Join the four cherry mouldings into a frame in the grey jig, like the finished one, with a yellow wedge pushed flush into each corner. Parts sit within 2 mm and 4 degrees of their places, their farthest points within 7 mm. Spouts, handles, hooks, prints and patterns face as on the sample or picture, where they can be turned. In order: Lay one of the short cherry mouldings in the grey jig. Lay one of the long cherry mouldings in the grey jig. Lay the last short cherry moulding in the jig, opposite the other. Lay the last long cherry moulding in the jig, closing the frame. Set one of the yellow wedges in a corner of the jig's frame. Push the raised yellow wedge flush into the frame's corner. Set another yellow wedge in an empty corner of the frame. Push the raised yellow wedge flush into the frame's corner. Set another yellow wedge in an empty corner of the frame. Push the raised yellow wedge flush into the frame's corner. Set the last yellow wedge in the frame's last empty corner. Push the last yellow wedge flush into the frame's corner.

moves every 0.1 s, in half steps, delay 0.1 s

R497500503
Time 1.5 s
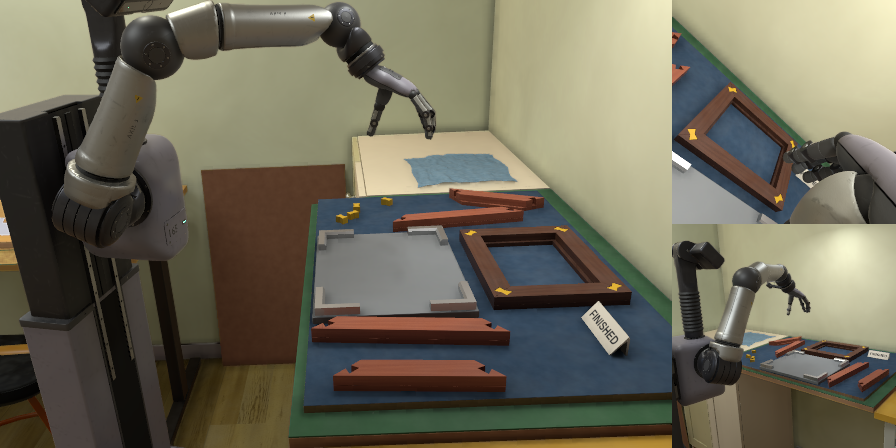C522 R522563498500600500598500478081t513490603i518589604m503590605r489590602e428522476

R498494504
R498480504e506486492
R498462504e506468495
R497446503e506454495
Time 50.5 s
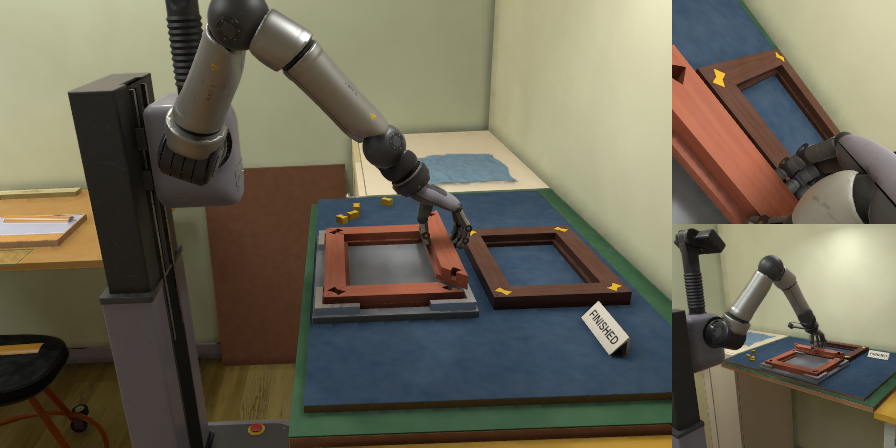C522 R538609485500600500600500504029t514520606i518562606m503561606r490569603e461513478

R498512504
R496512501
R496512501
R496514501
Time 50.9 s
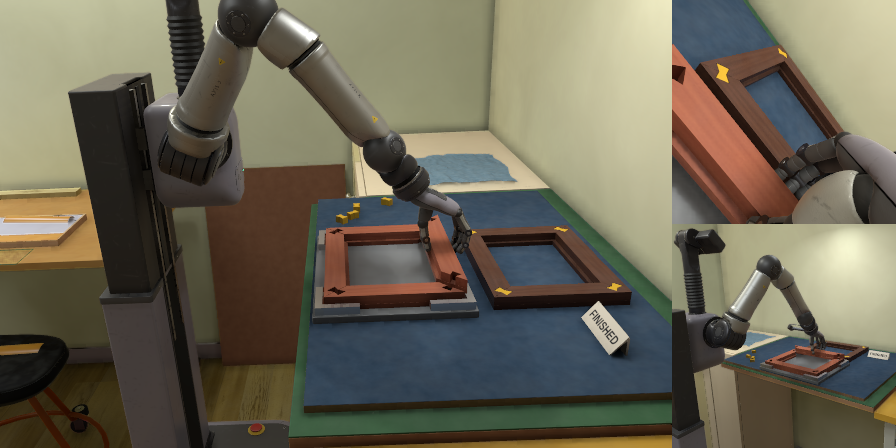C522 R538611485500600499600500504029t514520606i518562606m503561606r490569603e464513483

R497514503
R497512503
R498512501
R498514501e518504527
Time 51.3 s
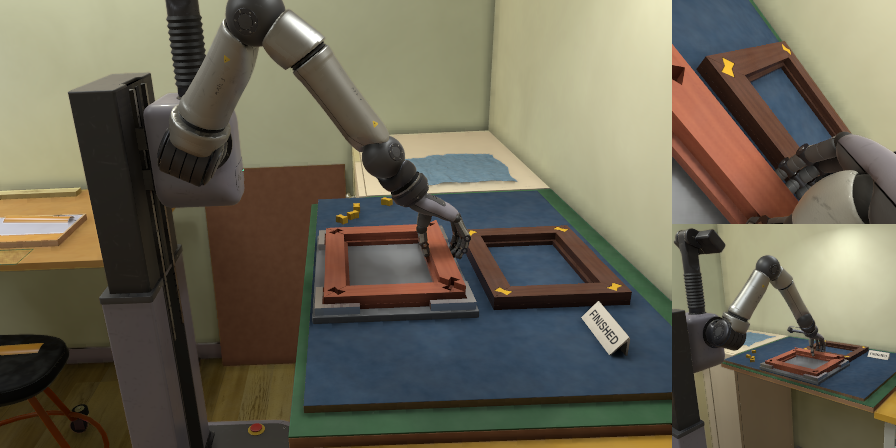C522 R538613485500600499600500504029t514519606i518561606m503561606r490569603e466513486

R500512503
hold
hold
hold
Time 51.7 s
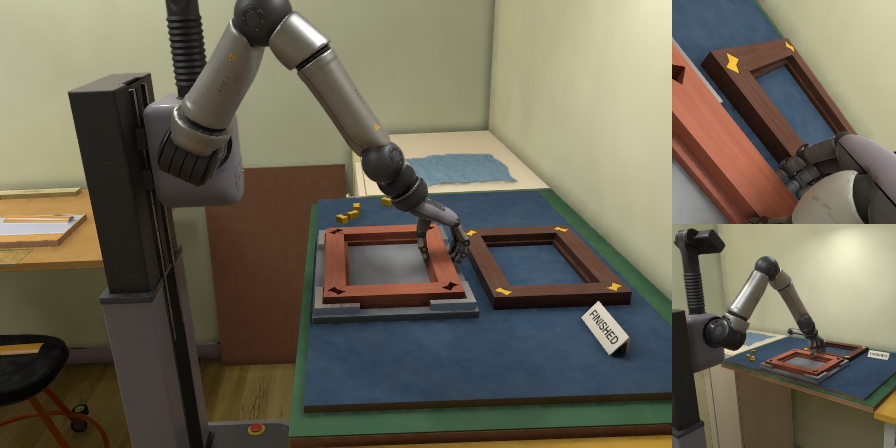C522 R538616485500600499600500504029t514519606i518561606m503560606r490569603e469514490

R498498501
hold
Rt498505499i500493499m500493498
Rt499502499i500497499m500497499
Rt501500500i500501500m500501500r500501500
Rt501500500i500503500m500503500r500502500
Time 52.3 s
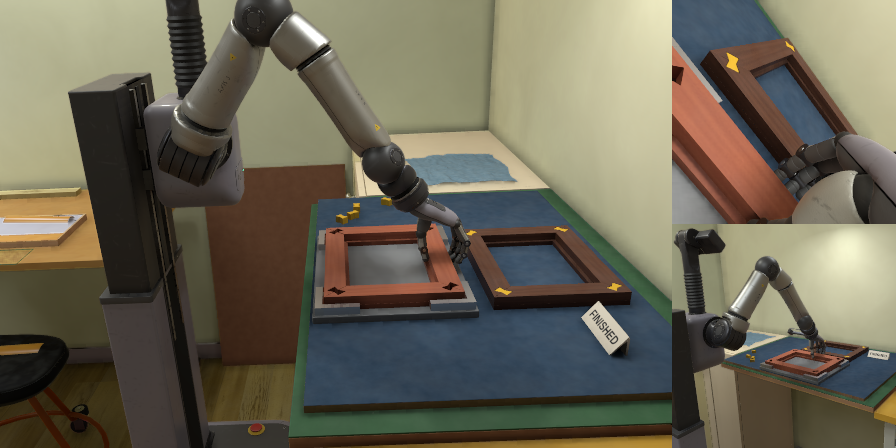C522 R538616485500600499600500504031t513516606i518560605m503560606r490569603e469514490

Rt500499500i500504500m500504500r500504500
Rt500497500i500504500m500504500r500505500
Rt499492499i500507500m500507500r500507500
Rt499494499i499504500m500504500r500504500
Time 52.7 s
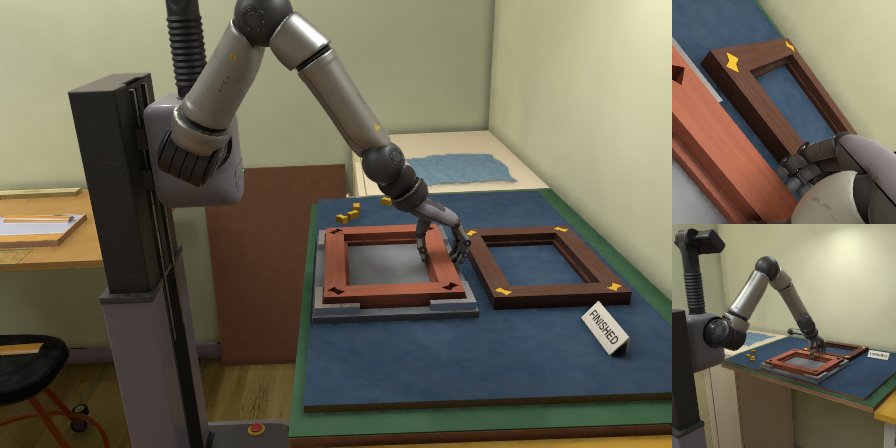C522 R538616485500600499600500504038t514514606i518565605m503565606r490573603e469514490

Rt499497499r500499500
Rr500496500
Rr500494500
R500492503r500494500
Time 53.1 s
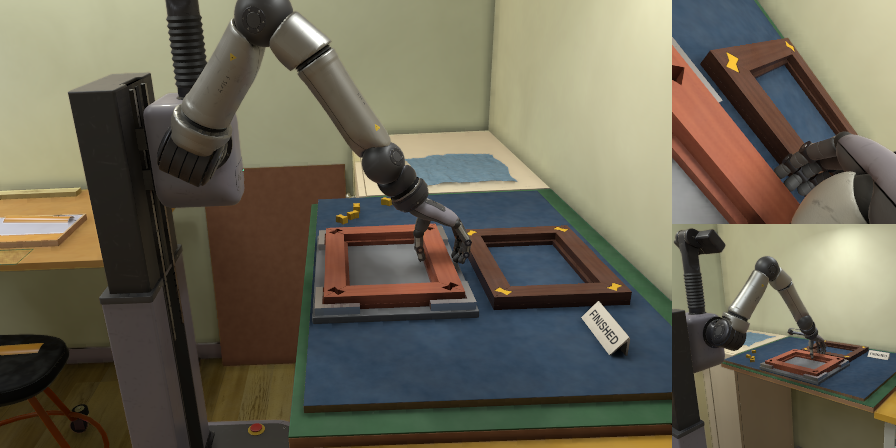C522 R538616485500600499600500504045t513510605i518568605m503568606r490573603e469514490

R500484503
R498468501
R498454501502500499500
R498450501
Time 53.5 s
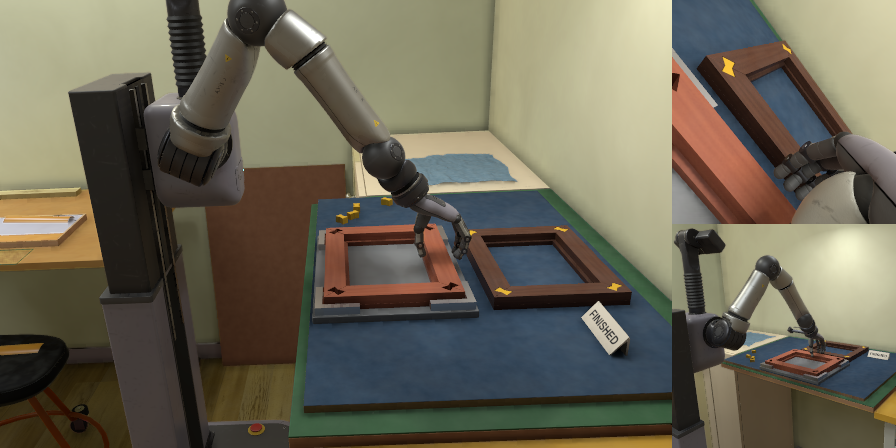C522 R538613485500600499600500504045t513510604i517568605m503568606r490569603e467513487

R498458501
R498472501
hold
hold
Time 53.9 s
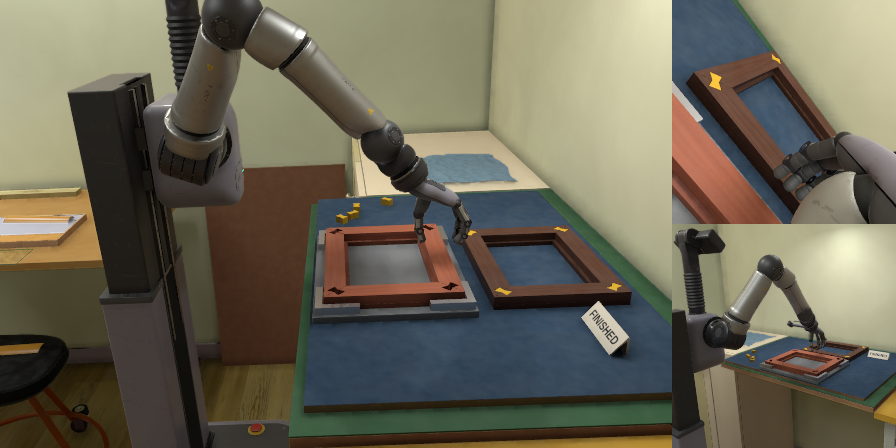C522 R538606485501600500600499504045t513510604i517568605m503568606r490568603e459513477

hold
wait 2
Rt499497501i499504501m501494498r500497499
Rt500489501i498512501m501478485r500481492
Rt500483499i496517499m502470469r501469476
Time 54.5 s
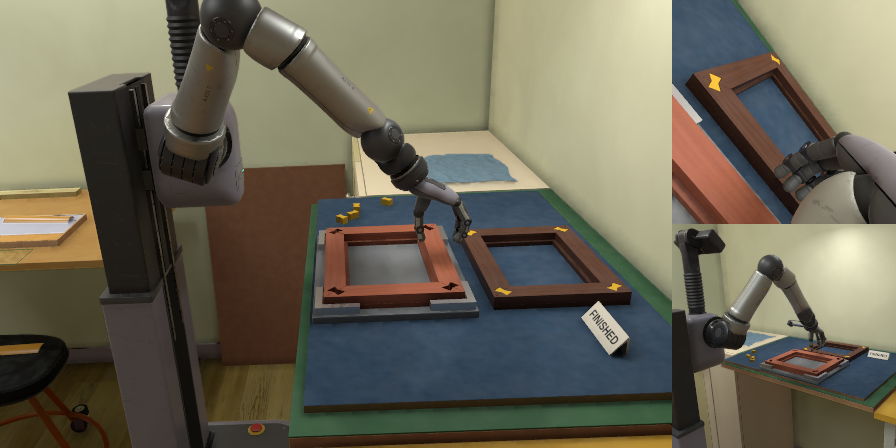C522 R538606485500600500600500504047t512508605i517571606m503564604r490566602e459513476

Rt500483498i496515497m502477463r502470463
Rm501490473r502484463
Rm500499488
Rm500499495
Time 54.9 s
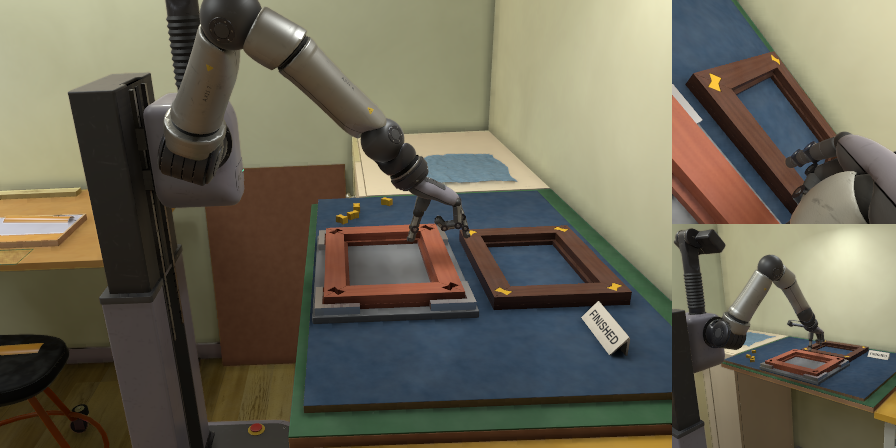C522 R538606485500600500600500504059t512490603i513588604m505537566r491533562e459513476

Rm500500497r500500496
hold
hold
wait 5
R497498505500496500500t500505501i500489501
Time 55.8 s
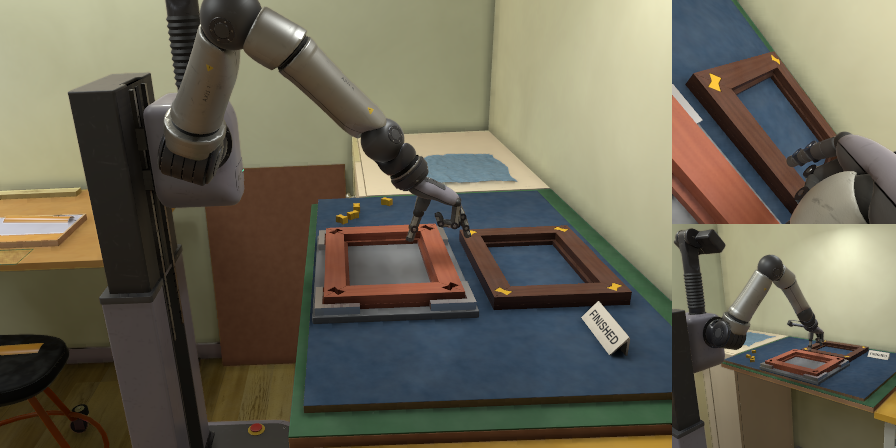C522 R538606485500600500600500504061t512489603i513589604m505537562r492533555e459513476

R493498514500488500500t500512501i500482501
R479500531501470502500t500514501i500484501
R466500550500450500500t500513500
R452500573500428500500t500512500i500494501
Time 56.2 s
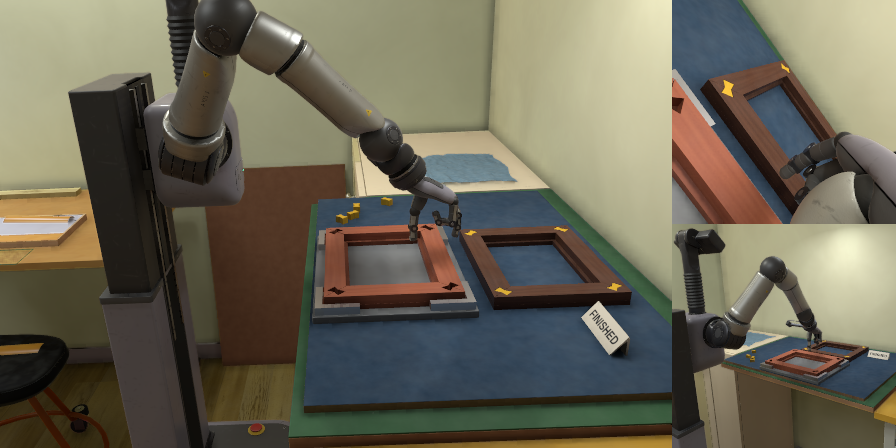C522 R536606488500600500599500514040t512502605i513572605m505537562r492533555e457515472

R442498589500412500500t500505500i500493500
R435496600500402500500t501515499i502481497m500500498r500501498
R432496603500398500500t501500500i500499500m500499500r500501500
R432498603500396500500t501514498i501490498m500500499r500500499
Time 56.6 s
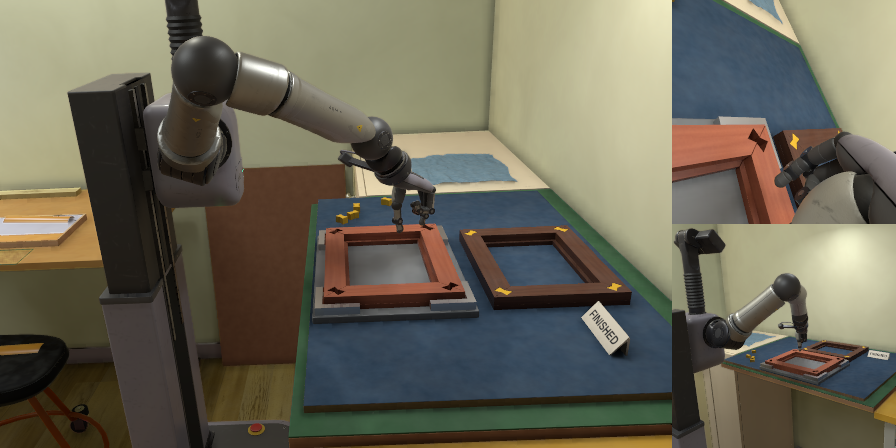C522 R527606502500600500580500559021t513514604i514558604m505537561r492534554e453529453

R432498603500396500500t500497500i499509501m500500501r500500501
R431498604501396502500
R431500604501396502500r500500501
R431500607501396502500
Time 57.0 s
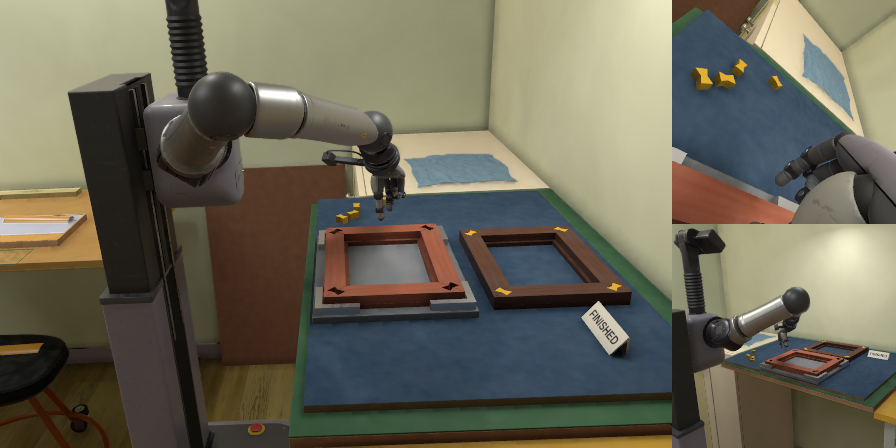C522 R515606519500600499533501594024t513514604i513565605m505537562r492534555e458540448

R431502607501396502500
R431502607501396502500
R432506603501398502500
R439516592501408502500
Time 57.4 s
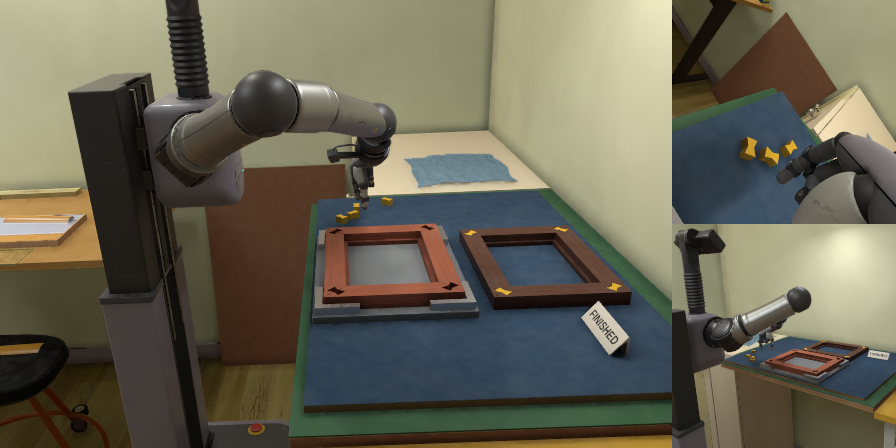C522 R504606536500600499474501596027t513512604i513567605m505537562r492534555e471541456

R447528580503422500500
R463540555503446500500e557528557
R477546535501466502500
R487540516
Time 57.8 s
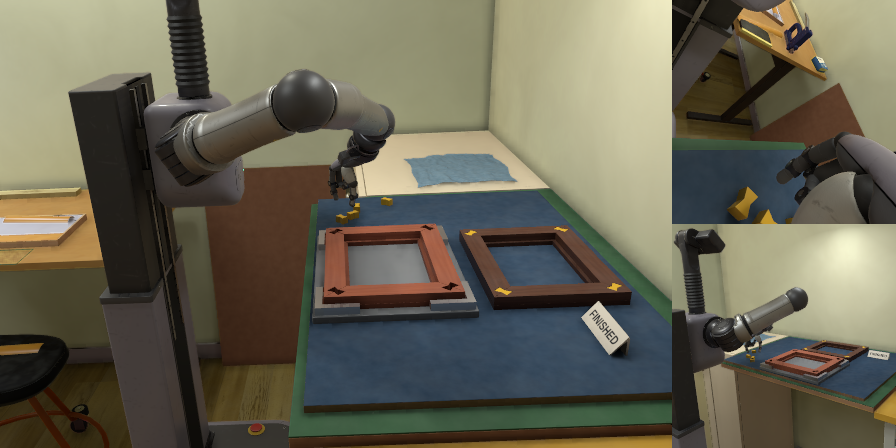C522 R496611549500600500436500577027t513512604i513567605m505537562r492534555e483543468

R495526507500494500500
hold
R498504501
hold
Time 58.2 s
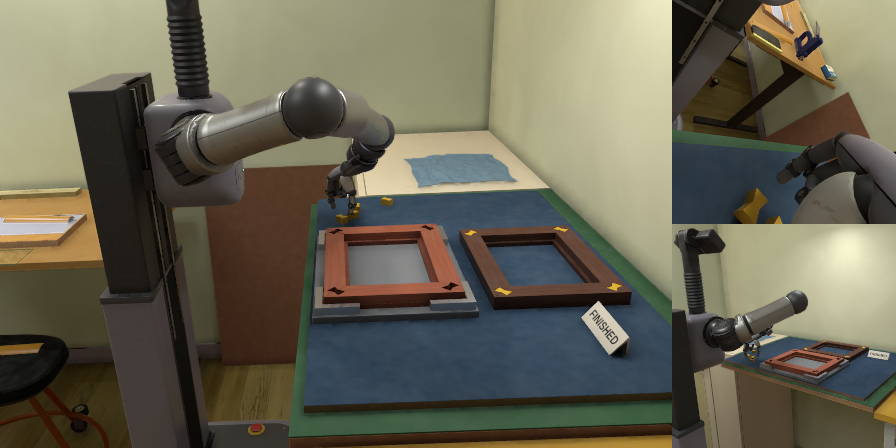C522 R496615550500600500432500574027t513512604i513567605m505537562r492534555e487546471

hold
hold
R497508503t500506500i500495500
R497518503
R497524503i500495500
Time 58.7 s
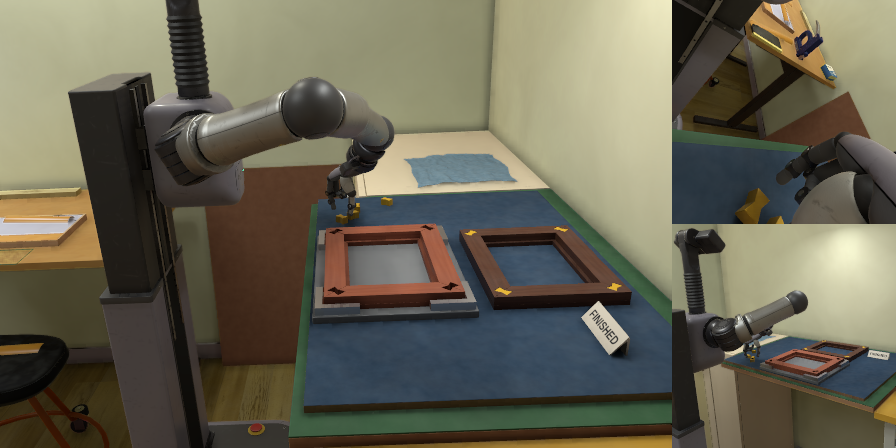C522 R495616550500600500433500574023t513515604i513565605m505537562r492534555e487546471

R497526503t500504500i500495500
Rt500504500
Ri500495500
R500502503t500504500i500495500
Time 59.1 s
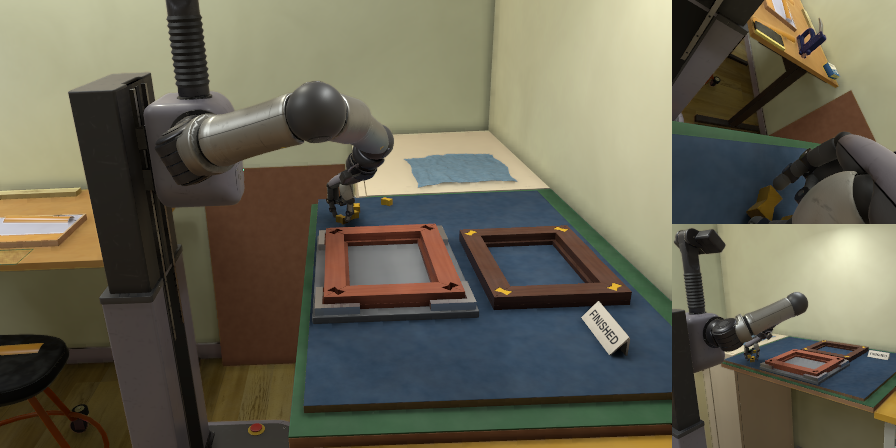C522 R495620550500600500433500574015t513520604i513559605m505537562r492534555e488548472

Rt500504500i500495500
R500502503i500495500
Rt499500500i500499500
R498502501t500504499i501495499r500500499
Rt500509497i501491497m500500497r500500497
Rt501511497i501489497
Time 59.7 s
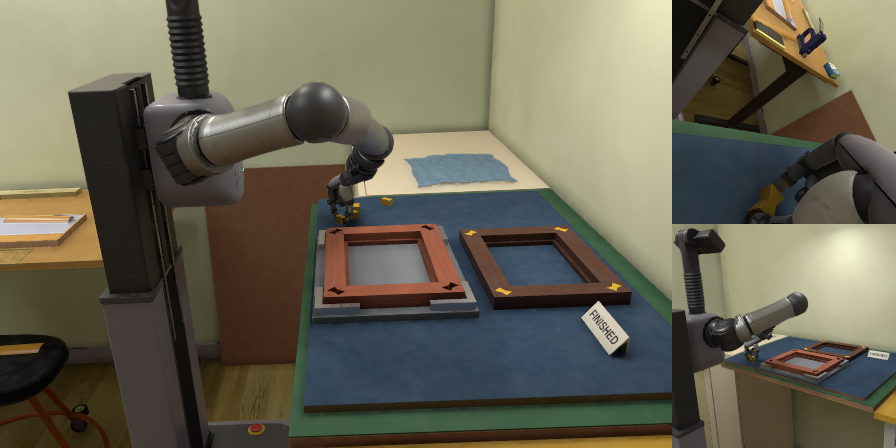C522 R495620550500600500433500574010t513523604i513555606m505537562r492534555e488548472

Ri501490497
Rt501511498i502489497m500500497r500500498
Rr500500498
Rt501511497i501489497r500499499
Rr500498499
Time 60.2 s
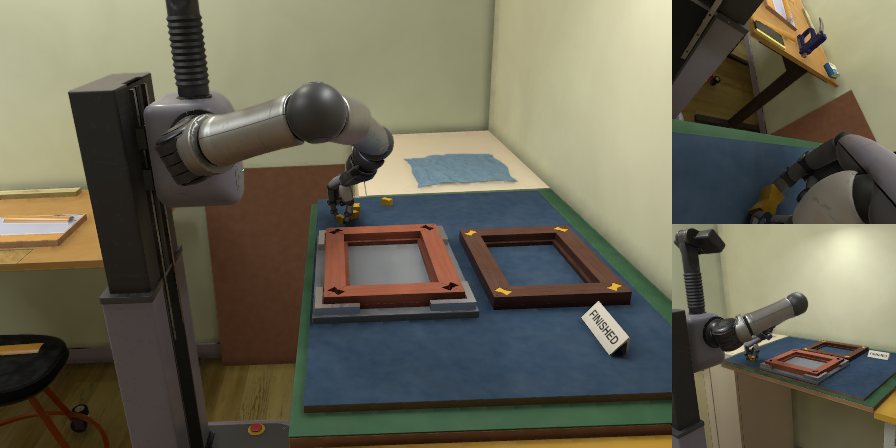C522 R495621550500600500433500574009t513524604i514554605m505537557r492534551e488548472

hold
Rr500499499
Rr500499499
hold
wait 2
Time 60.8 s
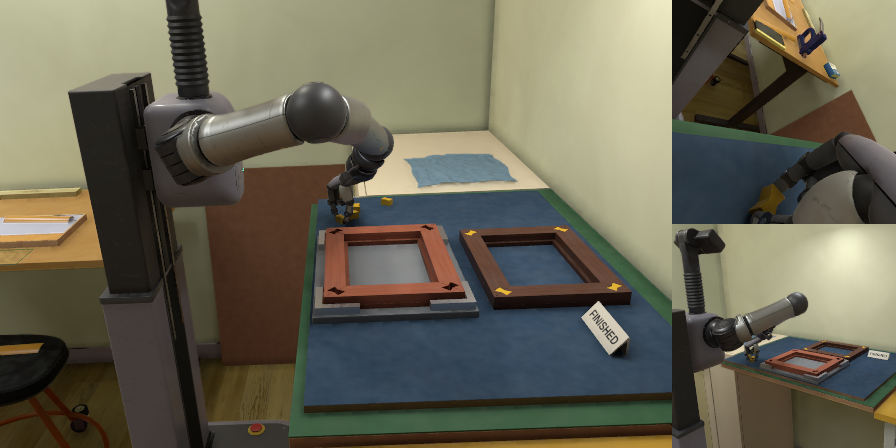C522 R495621550500600500433500574009t513524604i513554605m505537557r492531550e488548472

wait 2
R500494503
R498488501
R498470501
R497452500
R498440491
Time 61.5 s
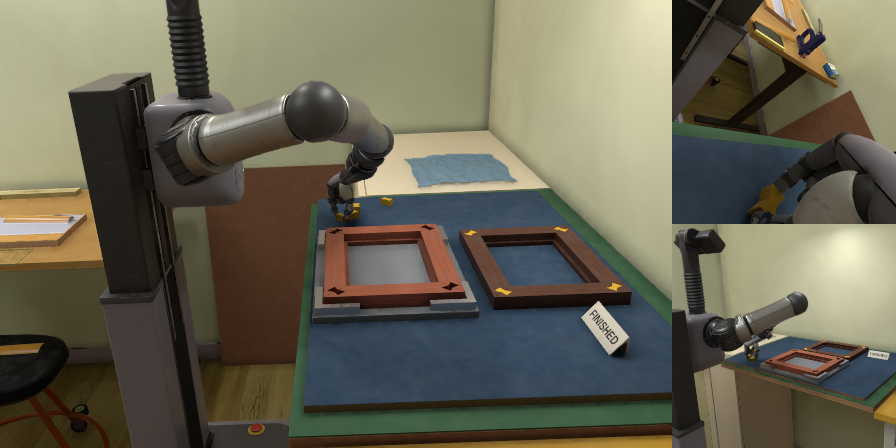C522 R495620550500600500433500574009t513524604i513554605m505537557r492531550e487547472

R497436479500498500500
R498448452
R497464423
R497480398
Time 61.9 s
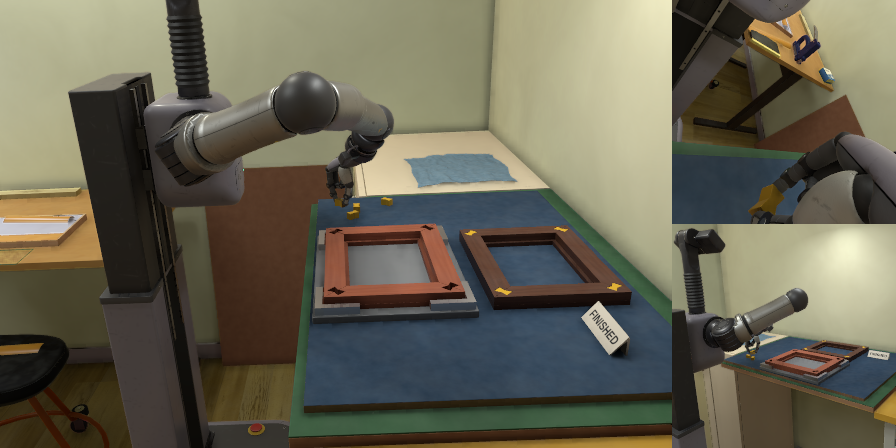C522 R495610548500600500432500574009t513524604i513554605m505537557r492531550e483544468

R496490382500498500500
R496496375
R494500373e421538423
R496500372497498500500e422548430
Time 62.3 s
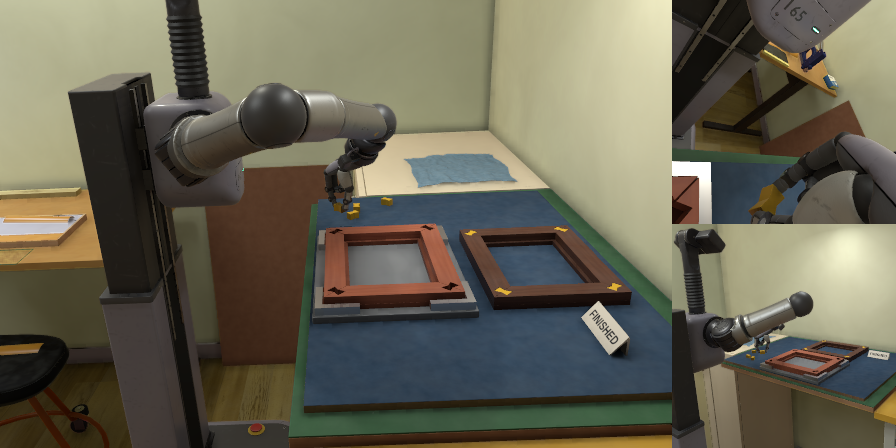C522 R495606528500600501432500573009t513524604i513554605m505537557r492531550e472546454

R496500372e421550439
R497500371497496500500
R496500372
R496500372
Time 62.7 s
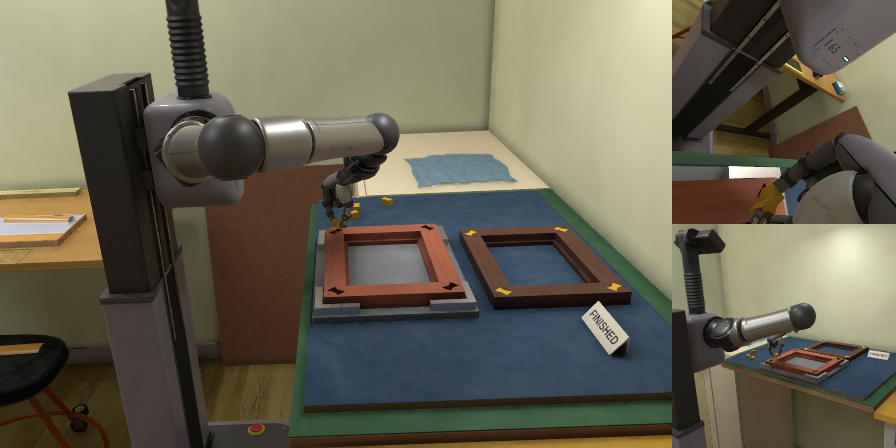C522 R494607506501600501431500572009t513524604i513554605m505537557r492531550e458554443

R497500371498498501500
R497500371
R497500371498498501500
R497500371
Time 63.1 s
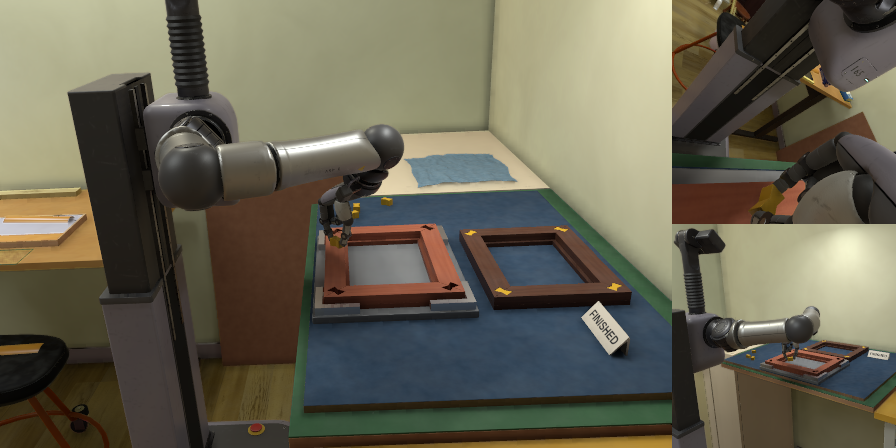C522 R493607484500600501430500572009t513524604i513554605m505537557r492531550e446562437

R497502374497498500500
R499510388497498500500
R497518408
R499520438
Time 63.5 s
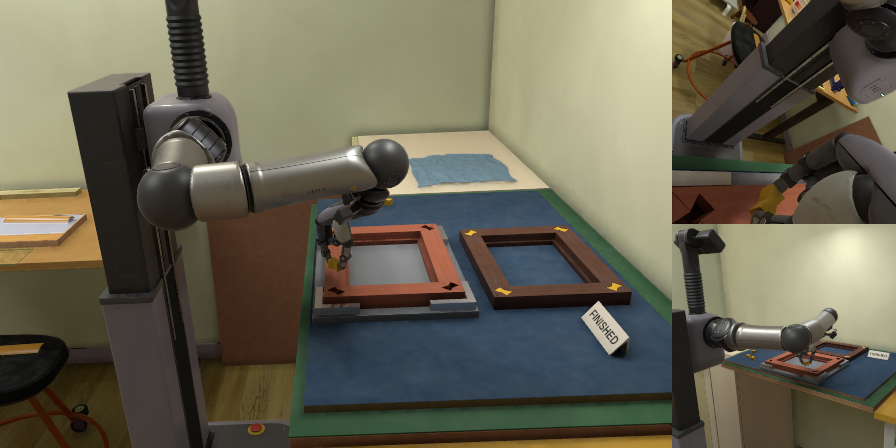C522 R493607463500600501429500571009t513524604i513554605m505537557r492531550e440567435

R500516463
R500508484
R500504494
hold
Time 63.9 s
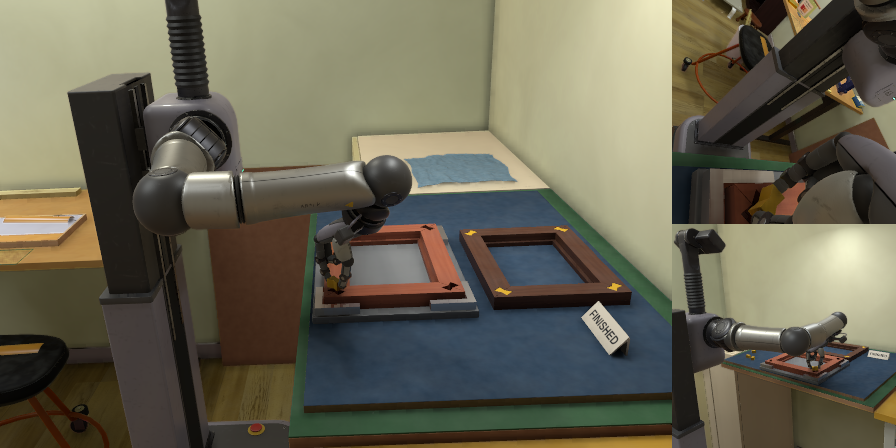C522 R492610455500600500429500571009t513524604i513554605m505537557r492531550e438568435

hold
hold
R501498504498498501500
hold
R501500504497500500500
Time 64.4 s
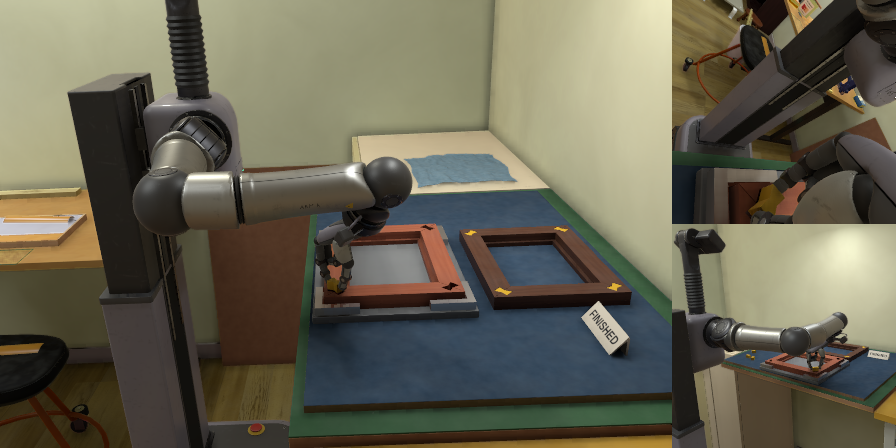C522 R492611454500600500429500570009t513524604i513554605m505537557r492531550e439568435

hold
R501502502
R501502502500500500500
R500504503
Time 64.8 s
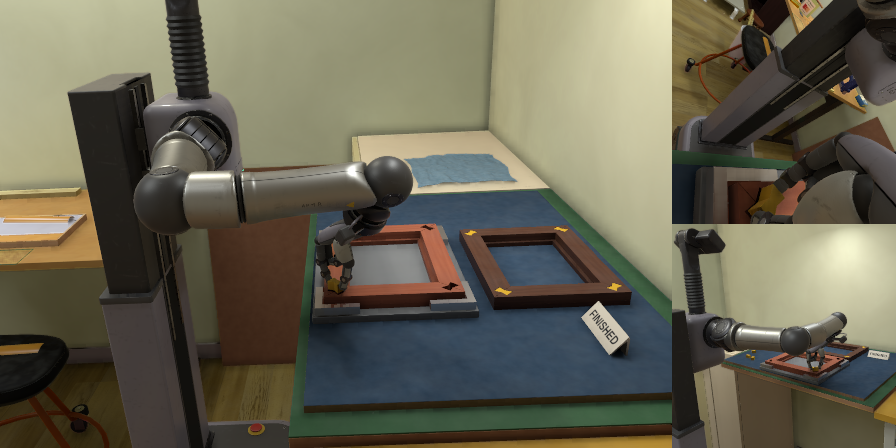C522 R493611455500600499429501570009t513524604i513554605m505537557r492531550e439568435

R498504501
R498506501
R498506501
hold
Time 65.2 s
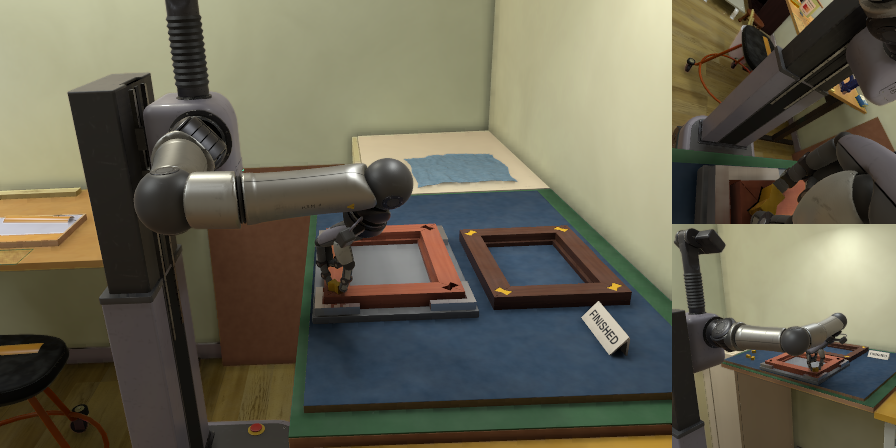C522 R493611455500600499429501570009t513524604i513554605m505537557r492531550e439568435

hold
R500500503
R500496503
R500492503
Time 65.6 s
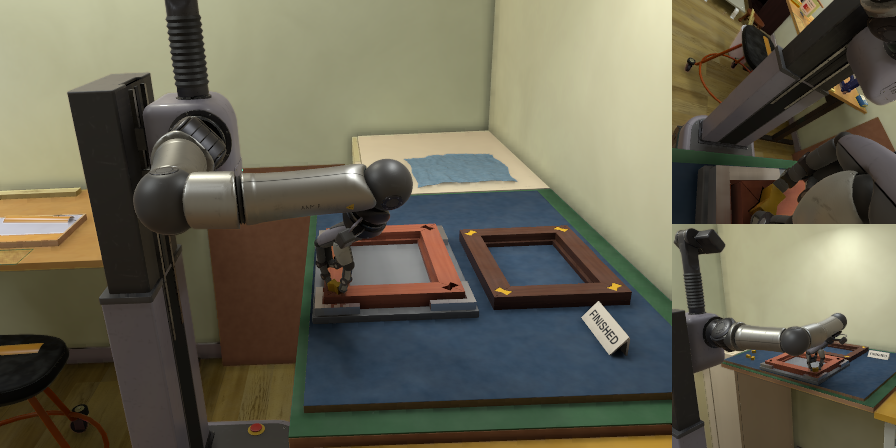C522 R493612455500600499429501570009t513524604i513554605m505537557r492531550e439568435

R501490502
hold
hold
hold
